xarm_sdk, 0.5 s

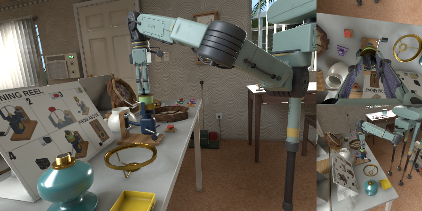R 729 -64 219, 0 0 -100, 15 99 0, 33. Camera 653 715 306, 4 -98 -20, -100 -2 -8
arm.set_servo_cartesian([728.8, -64.3, 218.8, -179.9, -0.1, 171.4])
arm.set_gripper_position(235)

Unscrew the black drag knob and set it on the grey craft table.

arm.set_servo_cartesian([728.8, -63.7, 218.8, -179.8, -0.1, 214.8])
arm.set_gripper_position(0)
